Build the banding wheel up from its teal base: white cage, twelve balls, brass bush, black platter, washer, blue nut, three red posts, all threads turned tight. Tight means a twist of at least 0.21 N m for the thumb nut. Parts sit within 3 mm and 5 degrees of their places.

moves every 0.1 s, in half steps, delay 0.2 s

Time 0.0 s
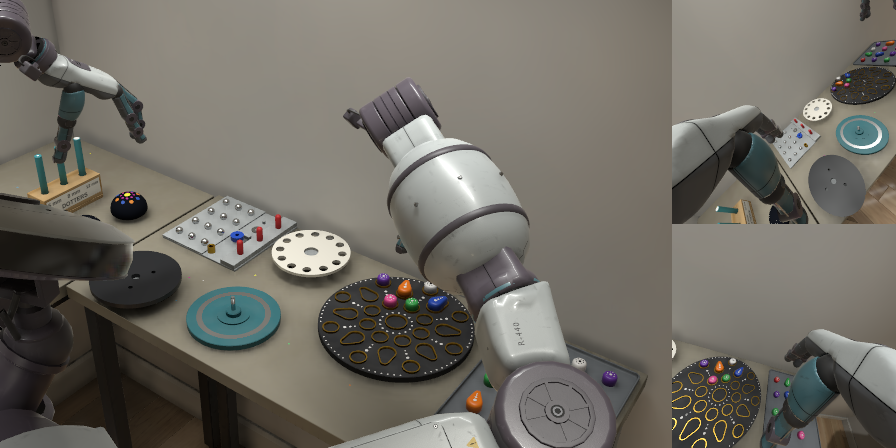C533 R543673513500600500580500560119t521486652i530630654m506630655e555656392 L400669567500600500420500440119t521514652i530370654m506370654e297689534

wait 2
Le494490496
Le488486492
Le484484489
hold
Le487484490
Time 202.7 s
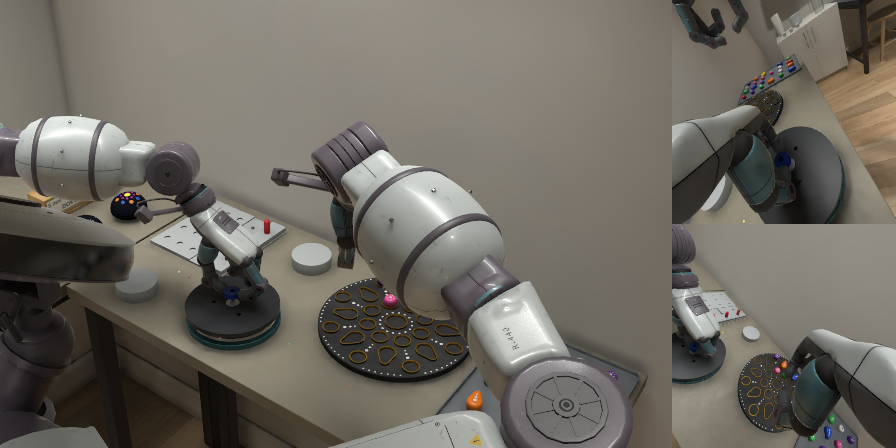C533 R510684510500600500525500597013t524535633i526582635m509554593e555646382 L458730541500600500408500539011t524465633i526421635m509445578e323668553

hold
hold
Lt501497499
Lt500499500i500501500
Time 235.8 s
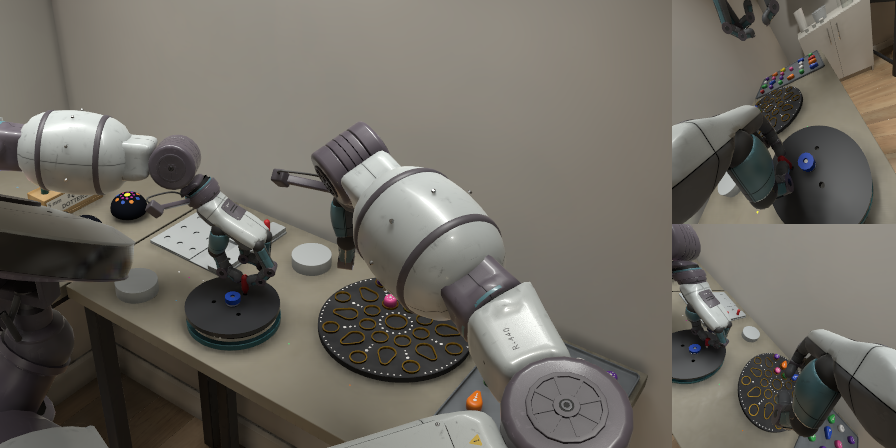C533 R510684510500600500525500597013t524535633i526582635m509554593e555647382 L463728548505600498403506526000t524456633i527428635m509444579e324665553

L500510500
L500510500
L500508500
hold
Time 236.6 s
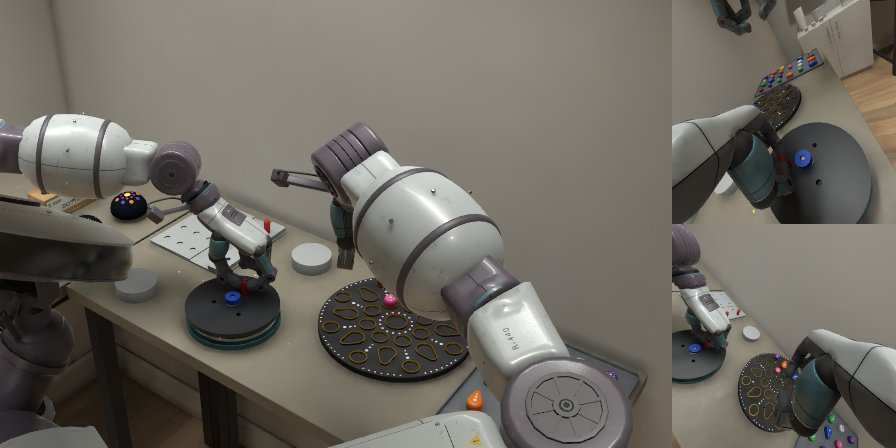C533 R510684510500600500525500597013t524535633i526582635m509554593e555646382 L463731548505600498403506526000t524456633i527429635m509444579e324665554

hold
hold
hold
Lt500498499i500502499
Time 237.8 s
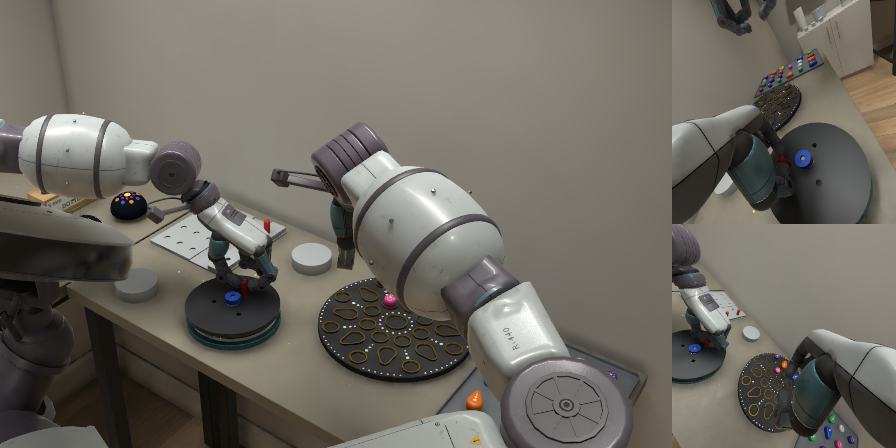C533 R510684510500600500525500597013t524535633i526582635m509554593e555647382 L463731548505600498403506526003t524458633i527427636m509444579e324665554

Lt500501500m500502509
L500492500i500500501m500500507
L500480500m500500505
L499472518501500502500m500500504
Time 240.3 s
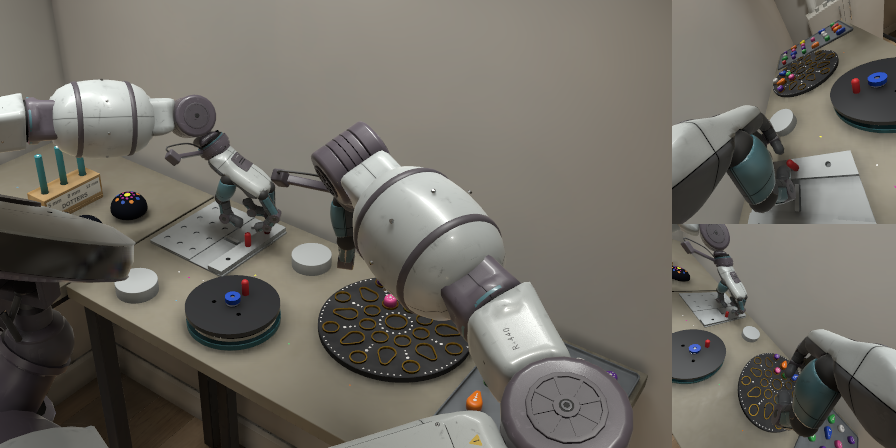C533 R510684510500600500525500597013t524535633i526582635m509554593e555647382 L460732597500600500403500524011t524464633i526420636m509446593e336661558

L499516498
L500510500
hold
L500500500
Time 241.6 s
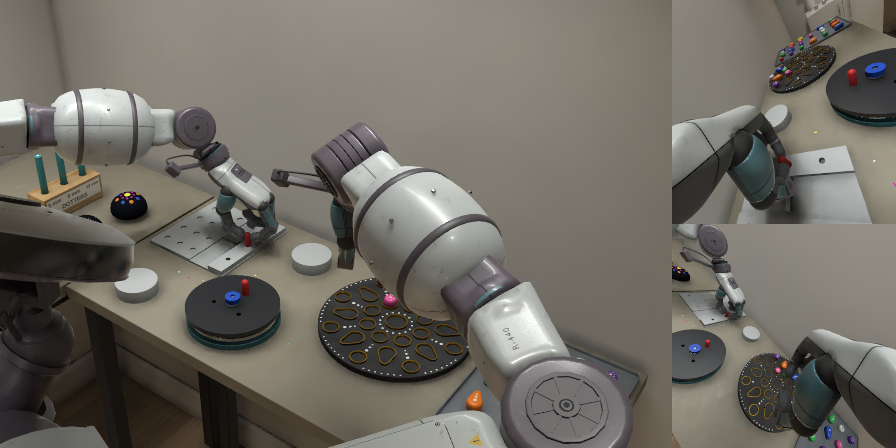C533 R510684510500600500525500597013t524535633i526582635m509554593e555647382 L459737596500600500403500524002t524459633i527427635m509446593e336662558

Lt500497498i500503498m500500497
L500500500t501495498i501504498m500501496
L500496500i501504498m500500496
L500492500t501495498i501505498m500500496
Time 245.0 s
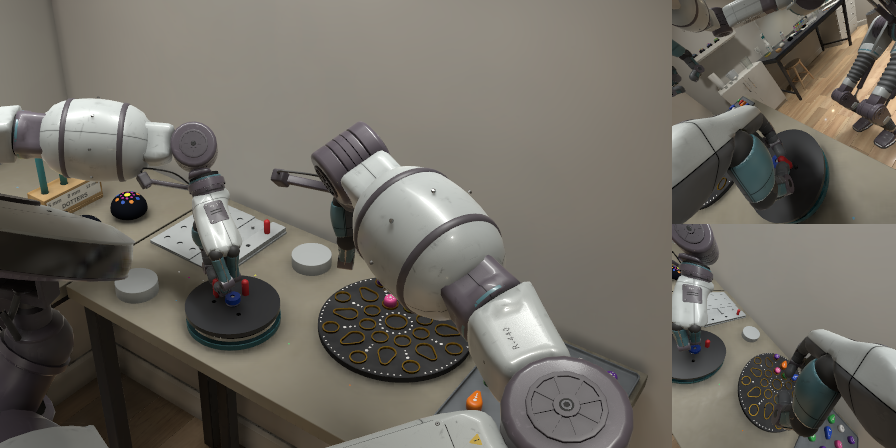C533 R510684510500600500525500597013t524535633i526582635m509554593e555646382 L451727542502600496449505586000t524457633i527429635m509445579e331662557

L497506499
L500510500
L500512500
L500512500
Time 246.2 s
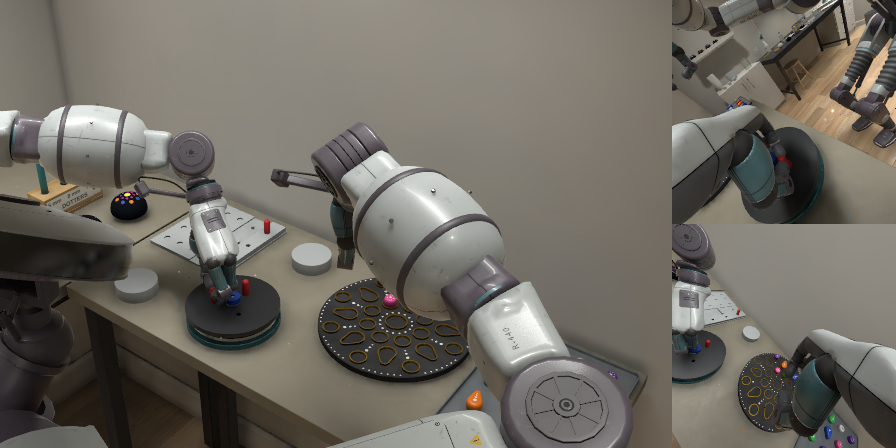C533 R510684510500600500525500597013t524535633i526582635m509554593e555646382 L450731542503600495450505587000t524457633i527429635m509445579e331663556

hold
hold
Lt500497499i500504498m500499499
Lt500499500i500501500m500499500
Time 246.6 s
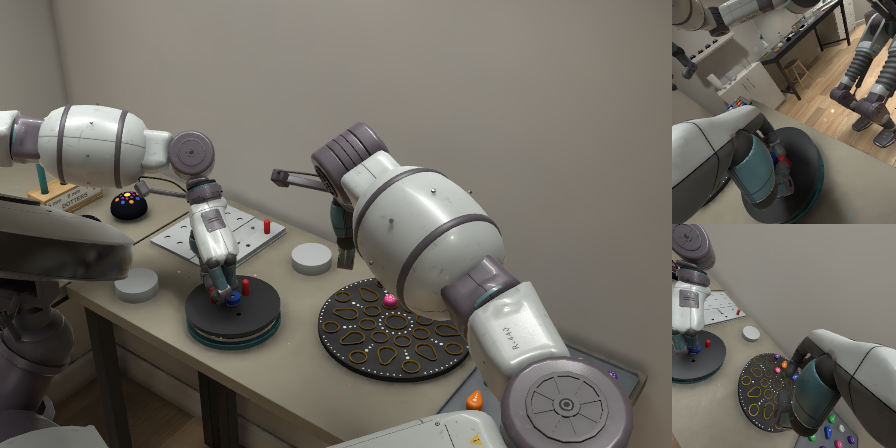C533 R510684510500600500525500597013t524535633i526582635m509554593e555646382 L450731542503600495450505587000t524457633i527429635m509445579e331663556

Lt500501500i500499500m500501500
Lm500501501
Lt500501500i500499500
Lt500501500i500499500
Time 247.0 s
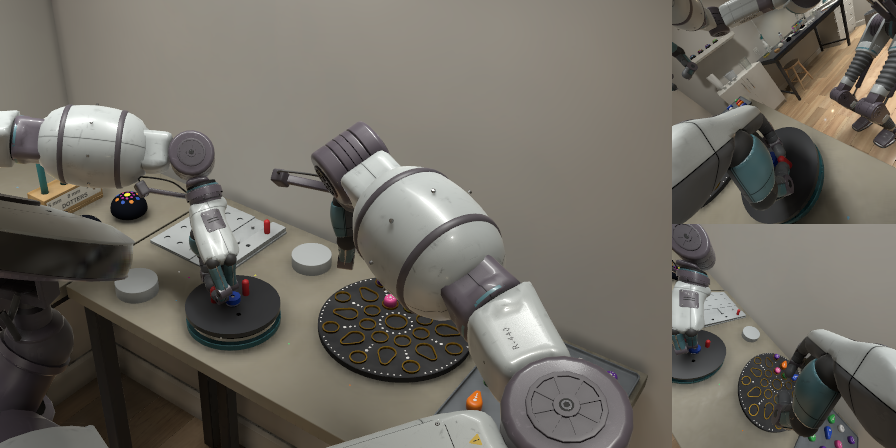C533 R510684510500600500525500597013t524535633i526582635m509554593e555646382 L450731542503600495450505587001t524458633i527428635m509445579e331663556

Lt501504500i500496500
Lt500508500i499491499m500500505
Lt500506500m500500507
Lt500502500i499496500m500501509
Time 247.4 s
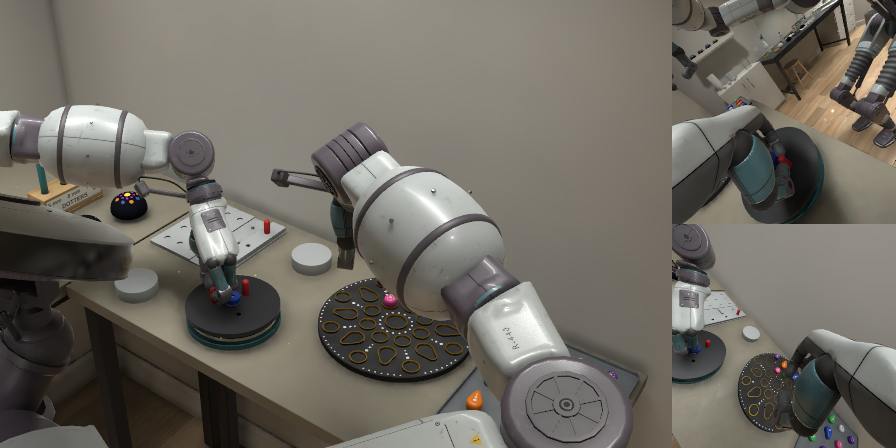C533 R510684510500600500525500597013t524535633i526582635m509554593e555646382 L450731542503600495450505587005t525461633i527426635m509445580e331663556

L500496500m500500507
L500484500m500500506
L503474507500496500500
L509472531500484500500
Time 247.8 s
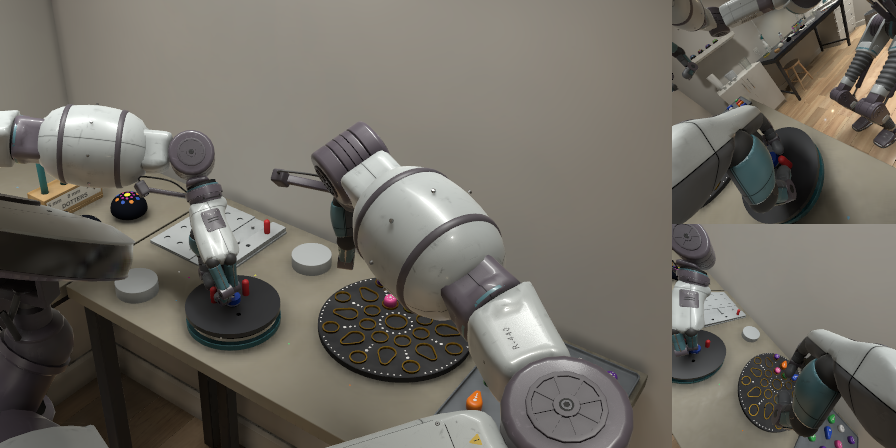C533 R510684510500600500525500597013t524535633i526582635m509554593e555646382 L450730542503600495450505586011t525464633i526420635m509446590e331663556

L515476555501474502500t500501500m500500501
L518488573501468502500t500498500i501502499m499500500
L521500580503464501500t500499500i500501500m500500501
L524506581503464501500i500502500m500499500
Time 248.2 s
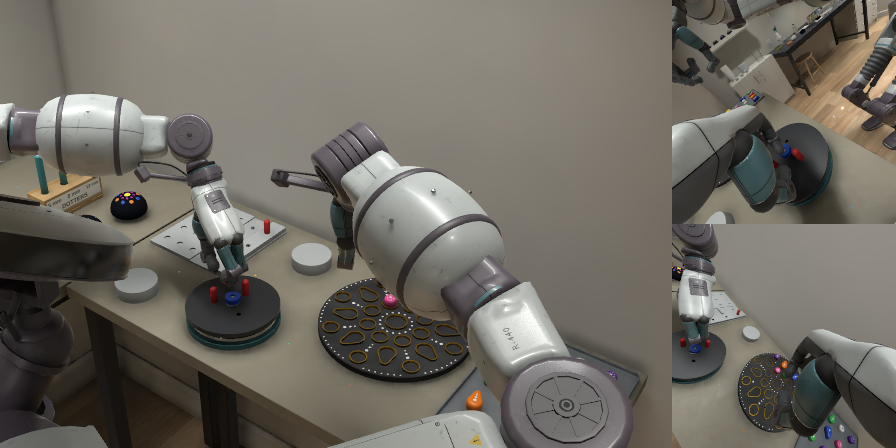C533 R510684510500600500525500597013t524535633i526582635m509554593e555646382 L453725550503600496439505579011t525464633i526420635m509446592e330662556

L524504581503464501500i499499501m500500501
L522504582503462503500i500499500
L522506582503462503500
L524506581503464501500
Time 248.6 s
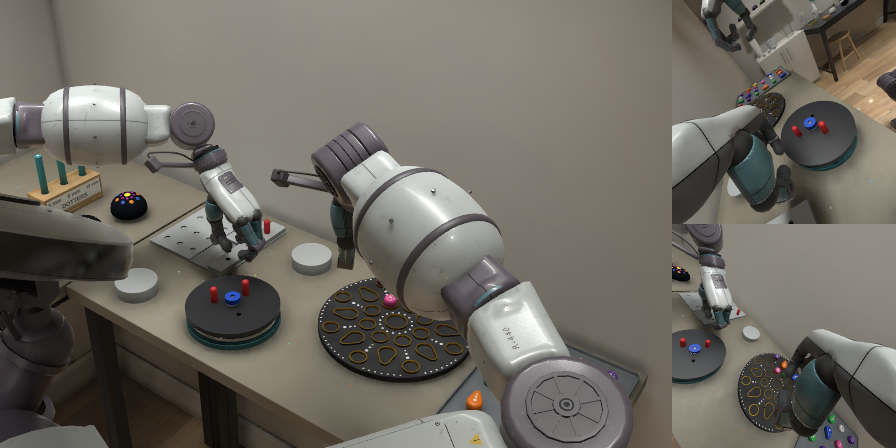C533 R510684510500600500525500597013t524535633i526582635m509554593e555646382 L457725568502600497419503559009t525463633i526421635m509446593e331661557

L524504581503464501500
L522506582504464500500e518500507
L523504584504468500500
L524506586
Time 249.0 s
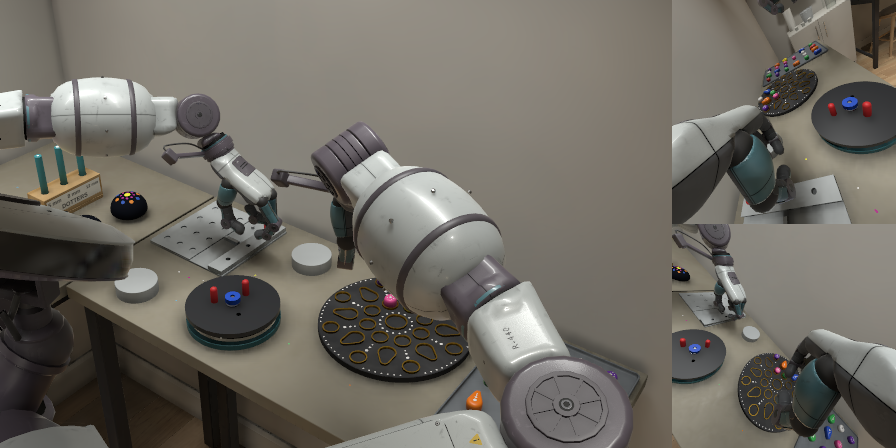C533 R510684510500600500525500597013t524535633i526582635m509554593e555646382 L462727586500600499406501535010t525463633i526420635m508446593e336659558

L524506581
L521508569
L514510553
L509512531
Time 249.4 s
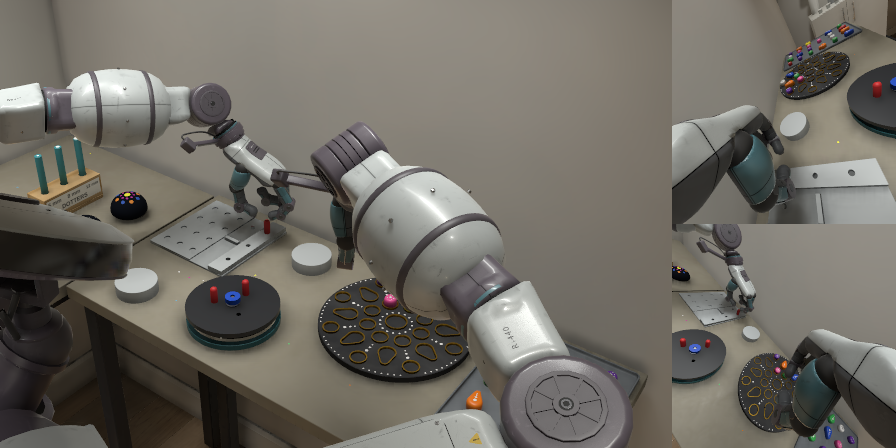C533 R510684510500600500526500597013t524535633i526582635m509554593e555646382 L467728604500600499403500525010t525463633i526420635m508446593e344658561

L504514515502498499500
hold
hold
hold
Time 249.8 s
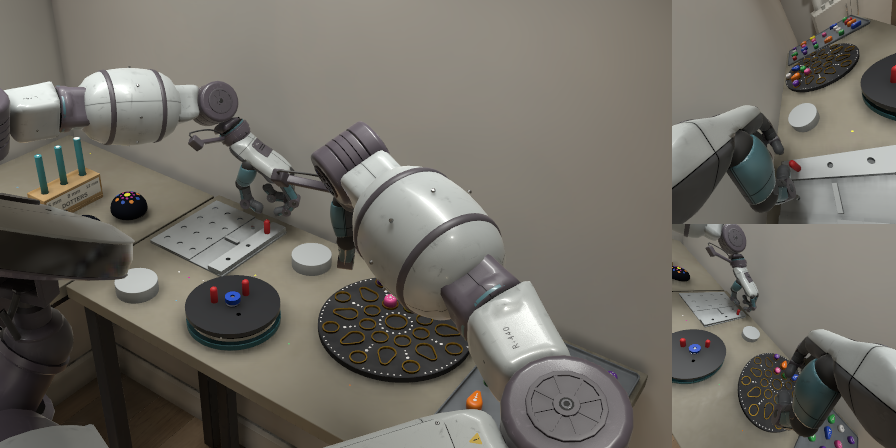C533 R510684510500600500525500597013t524535633i526582635m509554593e555646382 L469730610500600500403500524010t525463633i526420635m508446593e351658562

L498510494
L496520491
L496526491
L498526494
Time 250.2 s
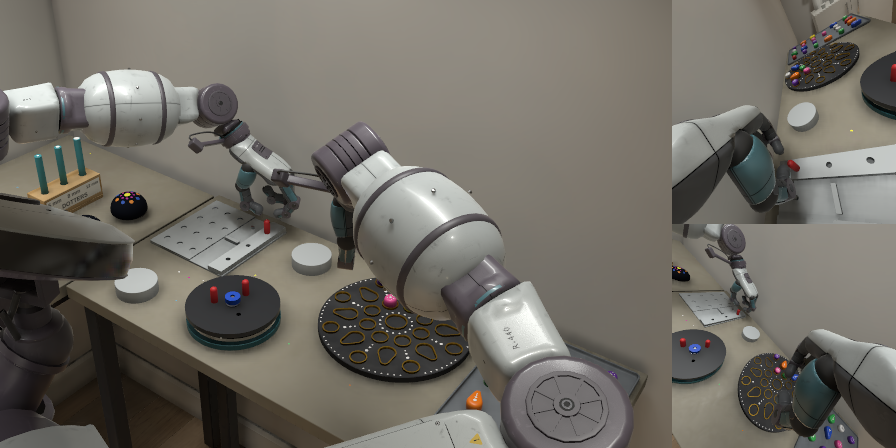C533 R510684510500600500525500597013t524535633i526582635m509554593e555646382 L469731610500600500403500524010t525463633i526420635m508446593e350658562

L499522498501502502500
L502514499
L502506499500500500500
hold
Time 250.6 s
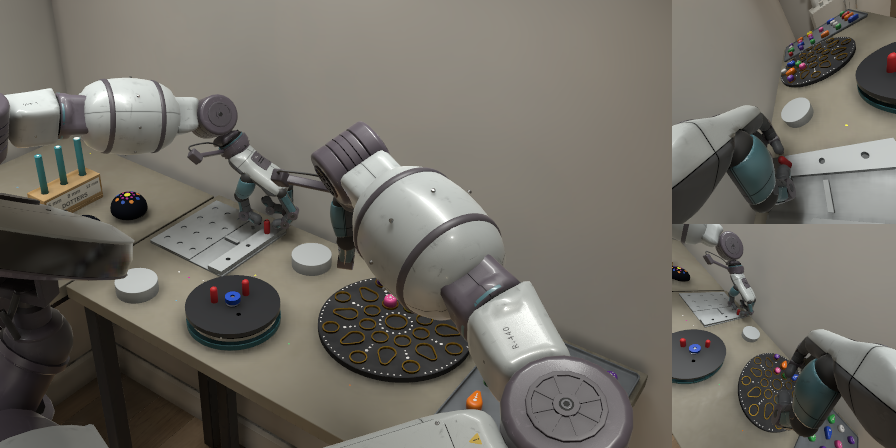C533 R510684510500600500525500597013t524535633i526582635m509554593e555646382 L468736608500600500403500525010t525463633i526420635m508446593e350659562

hold
Lt500499500i500501500
Lt499496500i500505500
hold
Li501505500
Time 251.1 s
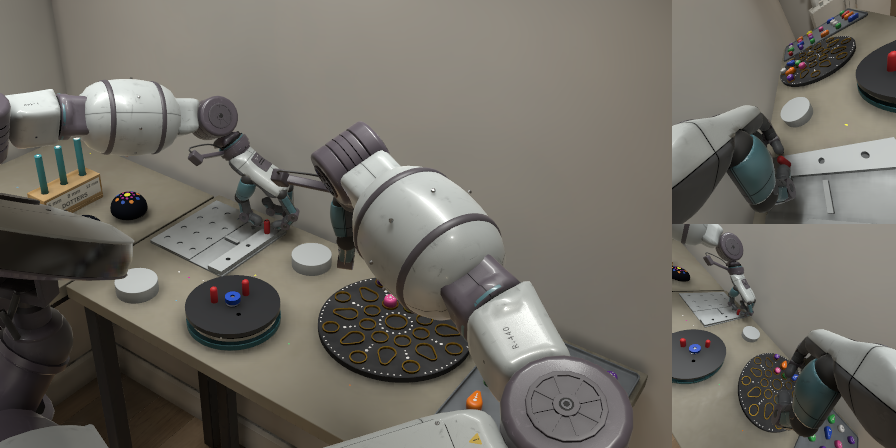C533 R510684510500600500525500597013t524535633i526582635m509554593e555646382 L468737608500600500403500525009t525463633i526420635m508446593e350659562

Lt500498500i500505500
Lt500498500i500505500
Lt500497500i500504500
Lt500501500i500501500
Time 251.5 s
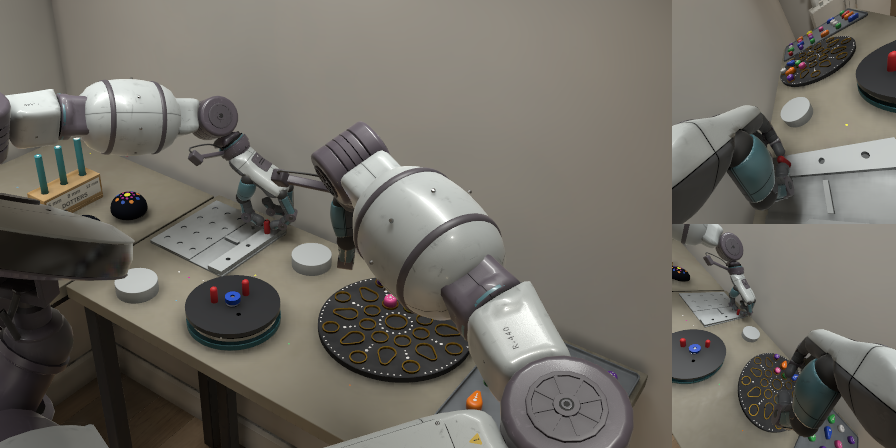C533 R510684510500600500525500597013t524535633i526582635m509554593e555646382 L468737608500600500403500525002t524459633i527427635m508446593e350659562

Lt501499499i501502499m500500499
L500500500t501497499i501503498m500500496
Lt501495498i501504497
L500496500m500500496
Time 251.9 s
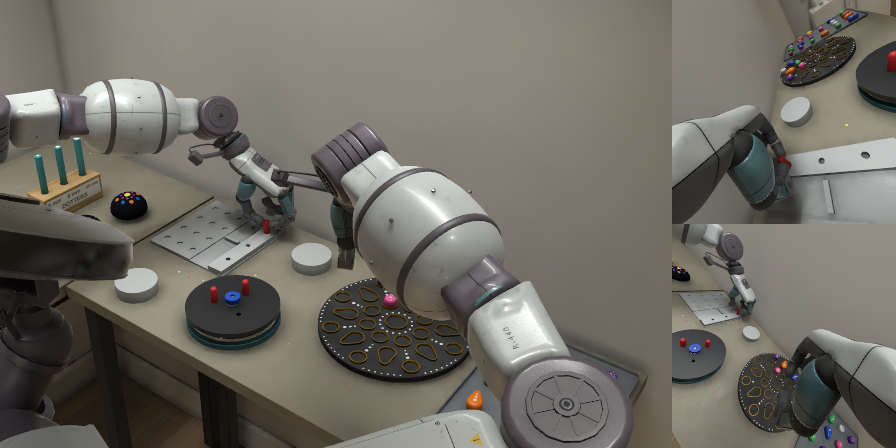C533 R510684510500600500525500597013t524535633i526582635m509554593e555646382 L468737608500600500403500525001t524459633i527428635m508446593e350659562

L500494500t500495498i500505498m500500496
L500490500m500500496
L500484500m500500496
L500476500i501505498m500500496
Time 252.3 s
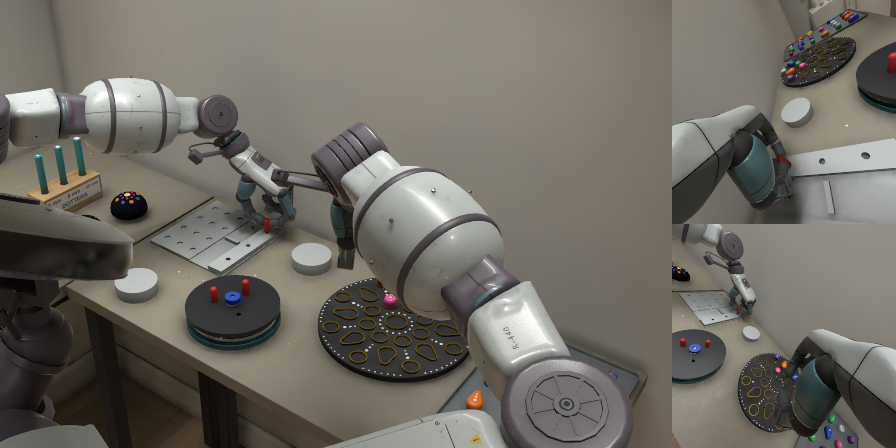C533 R510684510500600500525500597013t524535633i526582635m509554593e555646382 L468736608500600500403500525000t524458632i527429635m508446587e350659562

L499466498m500500496
L500448496
L498432486m500500496
L494444450498496501500
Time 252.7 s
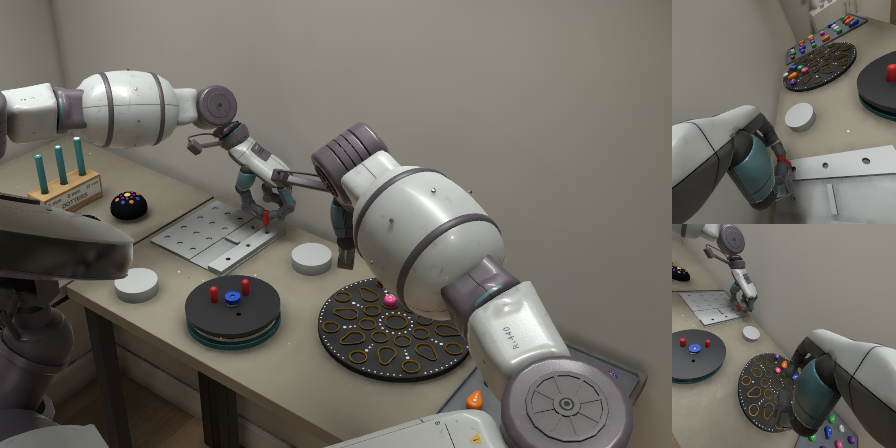C533 R510684510500600500525500597013t524535633i526582635m509554593e555646382 L468730608500600501403500524000t524458632i527429635m508446582e349658562

L490468417500492500500
L487488399499488498500t501495499m500498499
L486496393498486496500
L486500393498486496500e439526480
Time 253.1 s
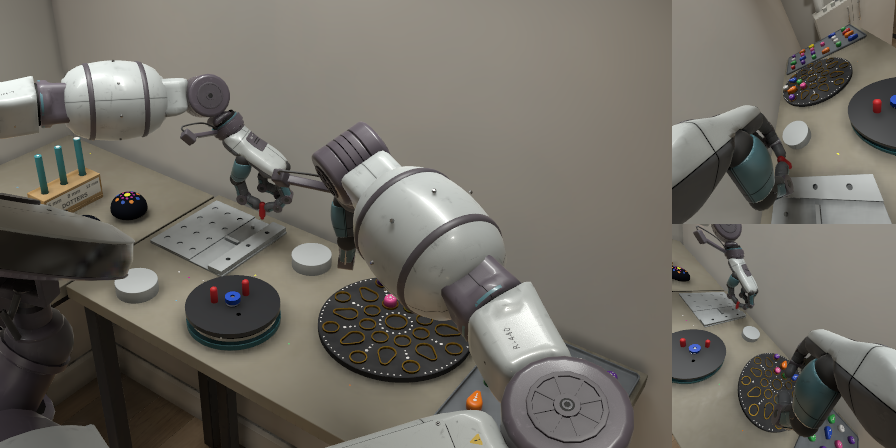C533 R510684510500600500525500597013t524535633i526582635m509554593e555646382 L467720595500600501402500520000t524457632i527429635m508446579e342655560

L488500392498484496500e446530482
L486502393497484499500
L486500393497484497500
L488502392498484496500
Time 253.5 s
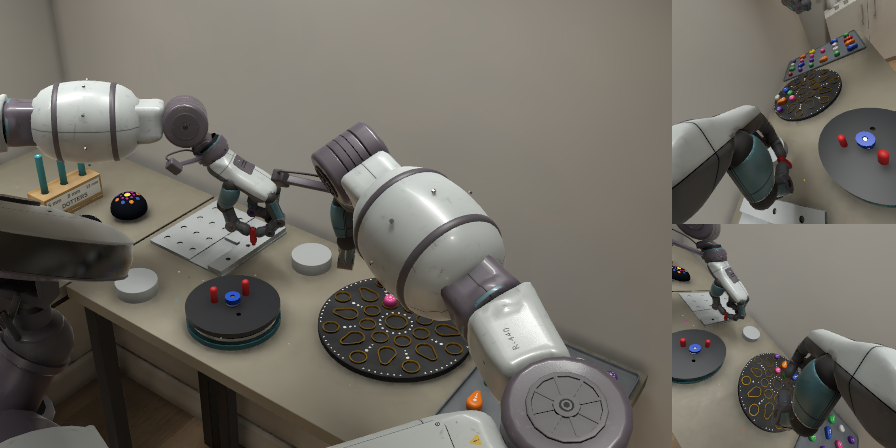C533 R510684510500600500525500597013t524535633i526582635m509554593e555647382 L464720572502600501400502508000t524457633i527429635m508444579e328660555

L488500392499486498500
L487502399497486499500
L490506411497488499500
L493520433497492499500
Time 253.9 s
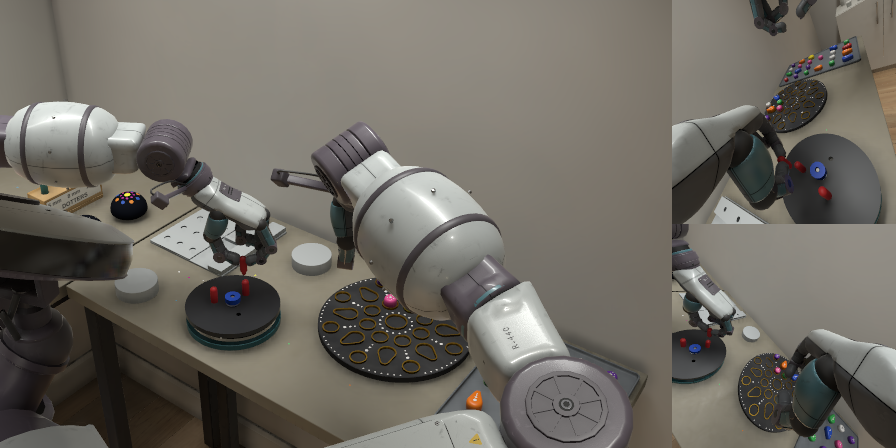C533 R510684510500600500525500597013t524535633i526582635m509554593e555646382 L462720548504600501400504497000t524457633i527429635m508444579e321664552

L495530459
L498532481
L499526494
L500514500500500500500
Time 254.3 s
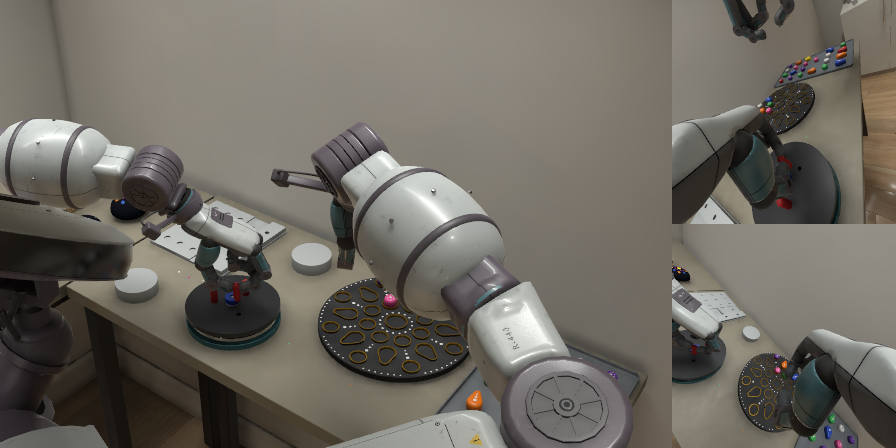C533 R510684510500600500525500597013t524535633i526582635m509554593e555646382 L460724535505600501400505492000t524457633i527429635m508444579e319665551

hold
hold
L500500500
L501502497499498498500
L504504494
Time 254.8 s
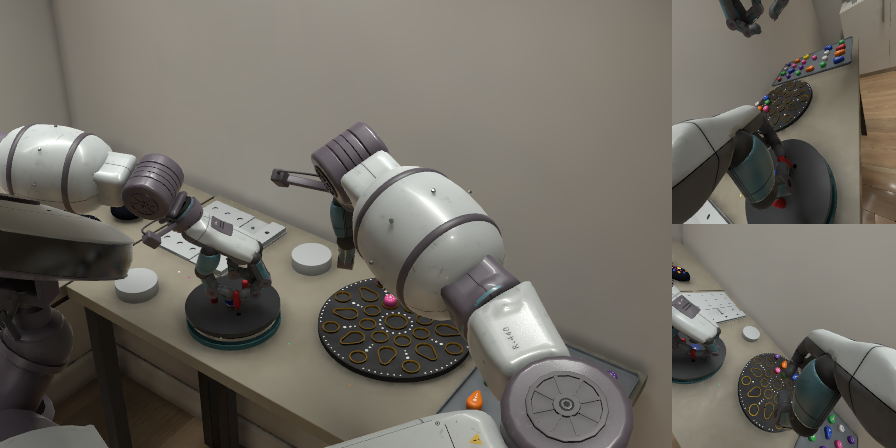C533 R510684510500600500525500597013t524535633i526582635m509554593e555646382 L460727535505600501400505491000t524457633i527429635m508444579e319666551

L504504494
L503504497
L499508498
L500510500
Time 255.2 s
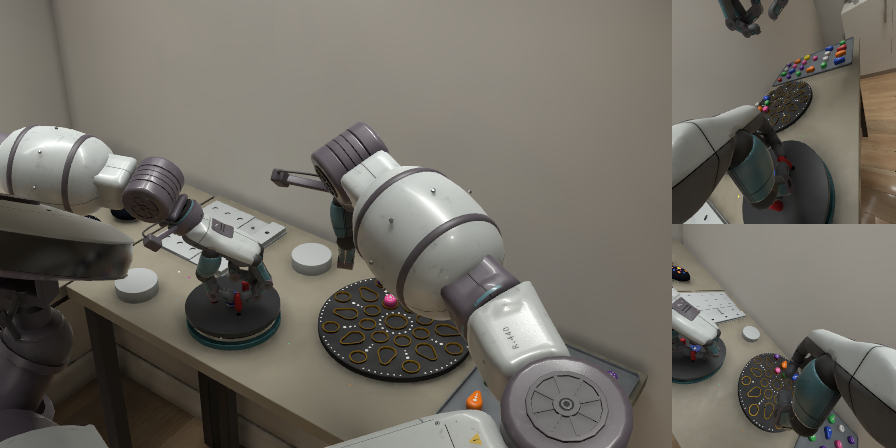C533 R510684510500600500525500597013t524535633i526582635m509554593e555646382 L461727534505600500401505491000t524457633i527429635m508444579e320665551

L500512500
L500512500
L500510500
L500510500
